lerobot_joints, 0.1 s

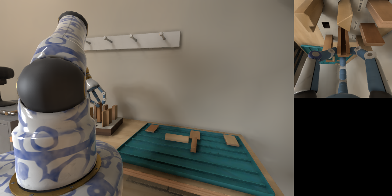R joints -38 50 7 67 -32 81 69, 532 267 152, 14 -49 -86, 94 -20 27, 25, tips 0 -22 146, 21 13 147, -13 7 143. Torso joints 588. Base. Camera -142 -261 314, 93 34 -15, 35 -94 3
{"j1.pos": -38.1, "j2.pos": 49.6, "j3.pos": 6.7, "j4.pos": 66.8, "j5.pos": -32.4, "j6.pos": 81.1, "j7.pos": 69.1, "grip.pos": 18, "thumb_x.pos": 0.0, "thumb_y.pos": -22.4, "thumb_z.pos": 146.4, "index_x.pos": 20.6, "index_y.pos": 13.3, "index_z.pos": 146.6, "middle_x.pos": -12.8, "middle_y.pos": 7.2, "middle_z.pos": 143.3, "t1.pos": 587.6, "forward.pos": 0.0, "left.pos": 0.0, "turn_left.pos": 0.0}

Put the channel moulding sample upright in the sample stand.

{"j1.pos": -38.0, "j2.pos": 49.7, "j3.pos": 6.7, "j4.pos": 67.1, "j5.pos": -32.5, "j6.pos": 80.8, "j7.pos": 69.2, "grip.pos": 7, "thumb_x.pos": 0.0, "thumb_y.pos": -16.2, "thumb_z.pos": 144.1, "index_x.pos": 13.3, "index_y.pos": 3.8, "index_z.pos": 142.6, "middle_x.pos": -12.7, "middle_y.pos": 7.0, "middle_z.pos": 143.3, "t1.pos": 587.6, "forward.pos": 0.0, "left.pos": 0.0, "turn_left.pos": 0.0}
